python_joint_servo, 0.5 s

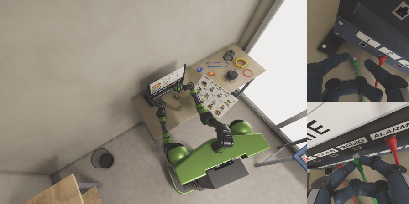R joints -1 35 71 65 -75 77, 783 -58 1018, 55 38 -74, 13 -92 -38, 0, tips 0 -12 148, 12 10 144, -12 -22 97. L joints -8 13 90 -144 37 -78, 730 115 935, 71 8 -70, 44 -83 36, 4, tips 0 20 149, 12 -23 147, -12 22 97. Torso joints 648. Base. Camera -32 371 2552, 43 -11 -89, -34 -94 -5
right.servo_j([-0.023, 0.609, 1.232, 1.131, -1.304, 1.336])
right.gripper.move(0.000)
right.move_thumb(0.000, -0.012, 0.148)
right.move_index(0.012, 0.010, 0.144)
right.move_middle(-0.012, -0.022, 0.097)
left.servo_j([-0.140, 0.218, 1.562, -2.508, 0.637, -1.367])
left.gripper.move(0.004)
left.move_thumb(0.000, 0.020, 0.149)
left.move_index(0.012, -0.023, 0.147)
left.move_middle(-0.012, 0.022, 0.097)
torso.move(0.648)
base.move(0.000, 0.000, 0.000)

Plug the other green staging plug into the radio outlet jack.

right.servo_j([-0.022, 0.645, 1.164, 1.136, -1.284, 1.310])
right.move_thumb(0.000, -0.002, 0.144)
right.move_index(0.012, -0.004, 0.138)
left.move_thumb(0.000, 0.021, 0.149)
left.move_index(0.012, -0.022, 0.146)
